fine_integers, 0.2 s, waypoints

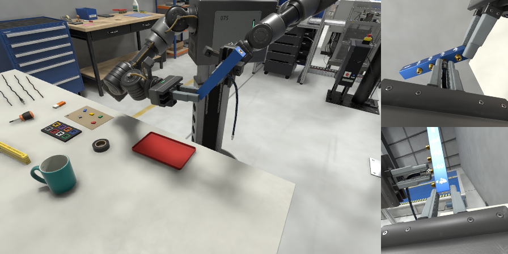R 585 -295 299, 64 76 9, 76 -64 -4, 24. L 582 -246 342, 77 -64 -4, -4 1 -100, 12. Camera 1089 -442 560, -79 21 -57, 23 97 3
58533,-29463,29923,-16199,-7139,-17422,2445,58182,-24620,34225,-8320,17394,-16857,1163

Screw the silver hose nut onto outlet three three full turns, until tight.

58432,-29491,30010,-16126,-7132,-17468,14,58073,-24666,34297,-3512,17590,-13453,0
